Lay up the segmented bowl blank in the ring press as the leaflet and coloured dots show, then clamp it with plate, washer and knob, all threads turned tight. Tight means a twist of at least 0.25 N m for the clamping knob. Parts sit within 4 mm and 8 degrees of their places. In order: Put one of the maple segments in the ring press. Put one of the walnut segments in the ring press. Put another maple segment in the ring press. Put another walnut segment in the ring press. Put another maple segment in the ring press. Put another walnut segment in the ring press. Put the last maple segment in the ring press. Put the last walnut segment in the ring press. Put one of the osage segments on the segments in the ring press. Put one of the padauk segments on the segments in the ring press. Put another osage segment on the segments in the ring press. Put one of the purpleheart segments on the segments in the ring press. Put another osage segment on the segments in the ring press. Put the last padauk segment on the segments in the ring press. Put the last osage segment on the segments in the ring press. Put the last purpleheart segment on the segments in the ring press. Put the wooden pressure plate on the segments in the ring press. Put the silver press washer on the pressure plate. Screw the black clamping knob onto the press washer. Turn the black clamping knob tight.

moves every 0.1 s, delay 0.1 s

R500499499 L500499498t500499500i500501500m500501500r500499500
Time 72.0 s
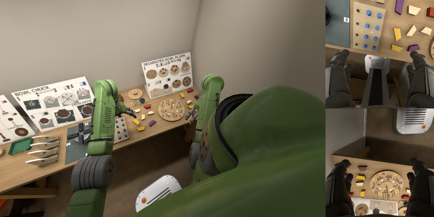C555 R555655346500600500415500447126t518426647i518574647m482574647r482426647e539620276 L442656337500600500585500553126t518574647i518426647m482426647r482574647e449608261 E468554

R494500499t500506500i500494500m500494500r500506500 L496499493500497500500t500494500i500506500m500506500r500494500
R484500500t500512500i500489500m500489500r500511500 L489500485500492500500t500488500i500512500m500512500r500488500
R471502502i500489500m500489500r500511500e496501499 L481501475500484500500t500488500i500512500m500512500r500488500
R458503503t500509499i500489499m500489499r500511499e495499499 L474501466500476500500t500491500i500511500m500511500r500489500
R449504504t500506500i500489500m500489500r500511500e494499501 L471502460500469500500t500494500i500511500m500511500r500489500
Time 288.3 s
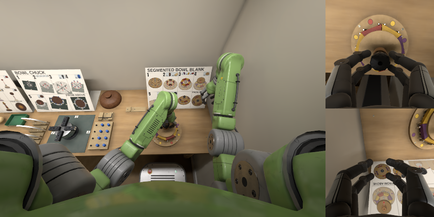C561 R567645344500600500400500499027t518478647i518521647m482521647r482479646e556609273 L506669316500600500593500536037t518527646i518473646m482474646r482527647e461620255 E500560

L500499499500447500500
L500499499500447500500
L499500499500447500500
L499500499500447500500
L499500499500446500500
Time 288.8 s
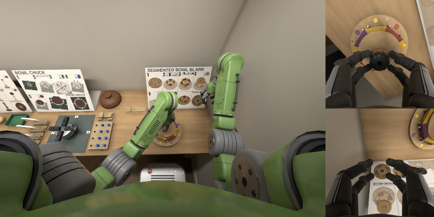C561 R567645344500600500400500499027t518478647i518521647m482521647r482479646e556609273 L506669316500600500523500597037t518527646i518473646m482474646r482527647e462625256 E500560

L500499499500446500500
L500499499500447500500
L500500499500447500500
L500500499500447499500e501503502
L499500499500447499500
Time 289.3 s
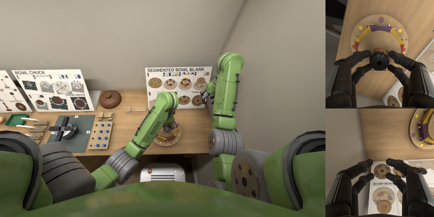C561 R567646344500600500400500499027t518478647i518521647m482521647r482479646e556610273 L506669316500600501439500580037t518527646i518473646m482474646r482527647e462629256 E500560

L499499499500447500500e500499501
L500499499500447500500e501498501
L499500499500447500500
L499500499500446499500e500502501
L499499500500446499500e500499500
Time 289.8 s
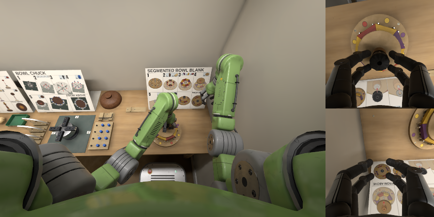C561 R567647344500600500400500499027t518478647i518521647m482521647r482479646e556611273 L506670316500600501400500494037t518527646i518473646m482474646r482527647e462631257 E500560

L500499499500447500500e500499501
L499500499500447500500e501500501
L499500499500447500500e500499500
L499499499500446499500
L500499499500446499500
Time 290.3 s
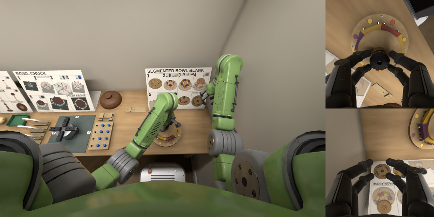C561 R567647344500600500400500499027t518478647i518521647m482521647r482479646e556611273 L506671316500600500449500414037t518527646i518473646m482474646r482527647e462632257 E500560

L500499499500446500500
L500499499500447500500
L499500499500451500500
L499500499500468500500
hold
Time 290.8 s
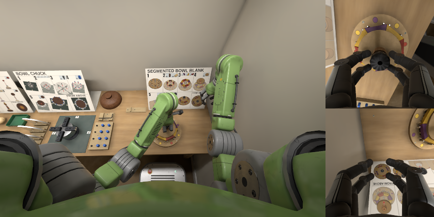C561 R567647344500600500400500499027t518478647i518521647m482521647r482479646e556611273 L506671316500600500532500405037t518527646i518473646m482474646r482527647e463636258 E500560

hold
Lt500499500i500502500m500502500r500497500
Lt500493500i500508500m500505500r500495500
Lt500491500i500504500
Lt500496500i500505500m500505500r500495500
Lt500502500i500500501m500505500r500495500
